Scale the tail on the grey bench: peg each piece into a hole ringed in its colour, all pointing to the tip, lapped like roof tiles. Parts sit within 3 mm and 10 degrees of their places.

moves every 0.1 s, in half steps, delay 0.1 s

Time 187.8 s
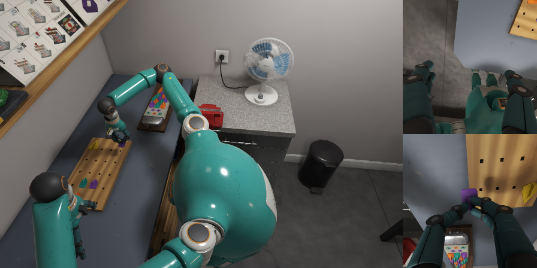C547 R406723456500600510401498515001t500491645i512509647m488509646e461663501 L414681324499600500498500600126t500575645i512426647m488426647e440658263

R545500598
R545500595
R545500595
R543500597
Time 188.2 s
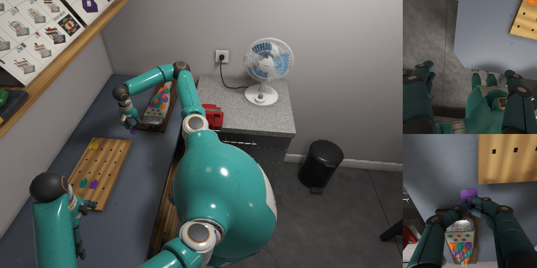C547 R416723478500600510401498515001t500491645i512509647m488509646e481665508 L414681324499600500498500600126t500575645i512426647m488426647e440658263

R545500598e581514511
R545498598
R544500594
R545502598
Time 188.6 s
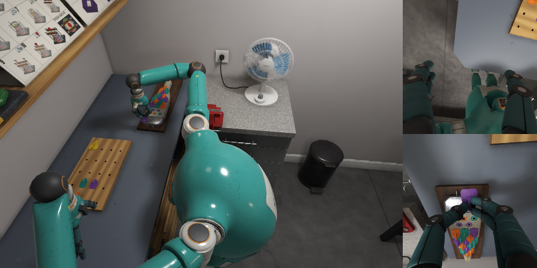C547 R426723500500600510401498515001t500491645i512509647m488509646e499668510 L414681324499600500498500600126t500575645i512426647m488426647e440658263

R543500597
R541502589
R537506577e534510496
R528510561e525512497
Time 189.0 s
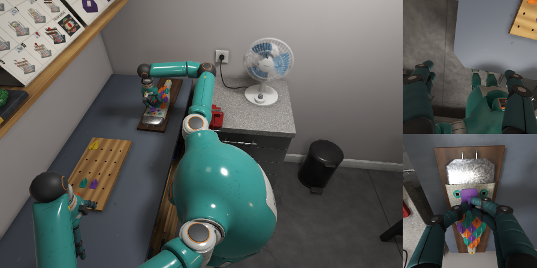C547 R434724518500600510401498515001t500491645i512509647m488509646e507669509 L414681324499600500498500600126t500575645i512426647m488426647e440658263

R521514547500502500500
R512514528
R506512513
R502508503
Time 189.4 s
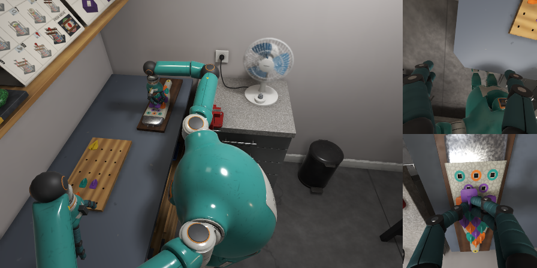C547 R438726526500600509401498515001t500491645i512509647m488509646e511670508 L414681324499600500498500600126t500575645i512426647m488426647e440658263

hold
hold
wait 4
R500506500
R500514500503502500500
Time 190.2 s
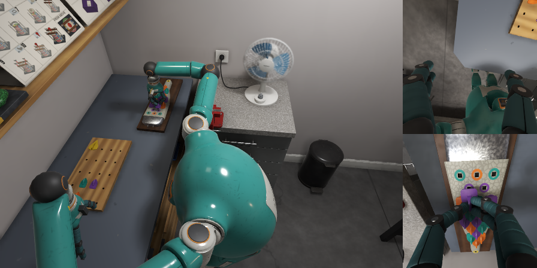C547 R438727527500600510401498516001t500491645i512509647m488509646e512670508 L414681324499600500498500600126t500575645i512426647m488426647e440658263

R500518500503504500500
R500520500
R500518500
R500514500t500504499m500496498
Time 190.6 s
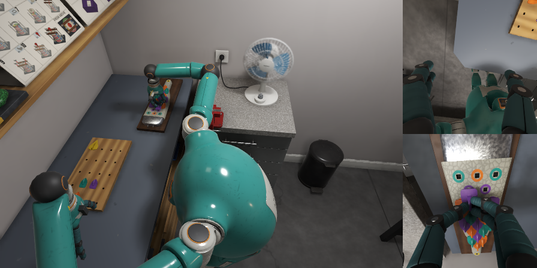C547 R438731527500599511402498517001t500491645i512509647m488509646e512670508 L414681324499600500498500600126t500575645i512426647m488426647e440658263

R500512500
R500508500
R500504500
hold
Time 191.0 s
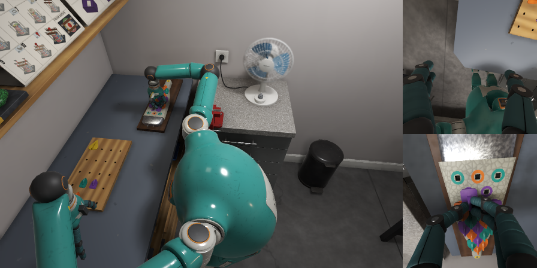C547 R438733527500599511402498517001t500490645i512509646m488509646e511670508 L414681324499600500498500600126t500575645i512426647m488426647e440658263

hold
R500502500t500502499i500498499m500498499
R500500500t500501500i500499500m500500501
Rt500498500i500502500m500502500
Rt500497500i500503500m500503500
Rt500496500i500504500m500504500
Rt500496500i500504500m500504500
Rm500505500
